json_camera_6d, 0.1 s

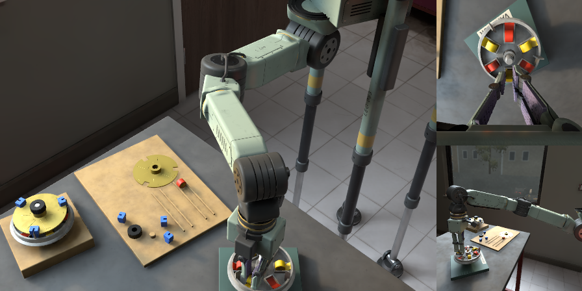R 63 227 1029, 0 73 68, 86 35 -37, 13. Base. Camera 1780, 0 -73 -68
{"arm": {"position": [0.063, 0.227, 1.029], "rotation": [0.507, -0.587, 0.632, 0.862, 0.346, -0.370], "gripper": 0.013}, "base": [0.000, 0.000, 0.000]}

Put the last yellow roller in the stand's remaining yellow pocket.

{"arm": {"position": [0.063, 0.230, 1.031], "rotation": [0.508, -0.585, 0.632, 0.861, 0.346, -0.371], "gripper": 0.028}, "base": [0.000, 0.000, 0.000]}
